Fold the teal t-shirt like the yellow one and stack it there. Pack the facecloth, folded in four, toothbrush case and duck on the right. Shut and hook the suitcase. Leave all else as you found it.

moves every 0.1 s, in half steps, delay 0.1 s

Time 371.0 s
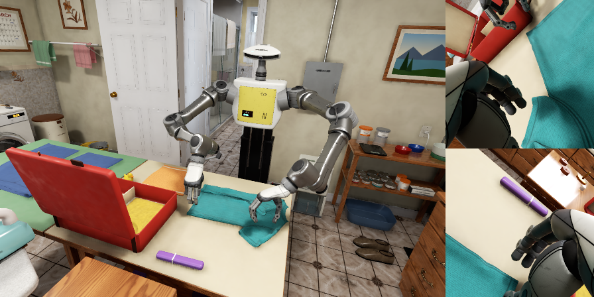C523 R478648458501600505476505403040t514523634i525579635m507579635r490543571e438600558 L545648424493598481599505491055t513485634i525413636m506413635r489413631e625562487

L495512472503496501500
L496510476502496499500
L497506480502496499500
L499502490
hold
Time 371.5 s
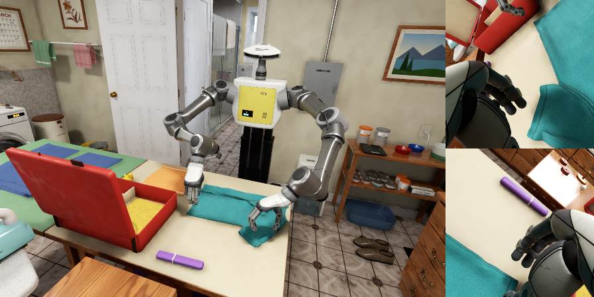C523 R478649458501600505476505403040t514523634i525579635m507579635r490543571e438600558 L544651418494598483600505494055t513485634i525413636m506413635r489413631e618568487

hold
hold
Re502502495 Le489508499
Re501506496 L499496503e489510499
R501496502e500510494 Le493512498
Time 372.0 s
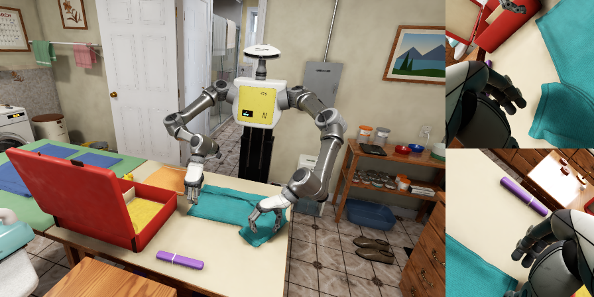C523 R478649458501600505476505403040t514523634i525579635m507579635r490543571e438600558 L545651418494598483600505494055t513485634i525413636m506413635r489413631e618568487

Re500512494 Le496514499
Re499516492 Le496516499
Re497518492 Le497518499
Re497520492 L501496504e497520499
Re497520492 Le497520499
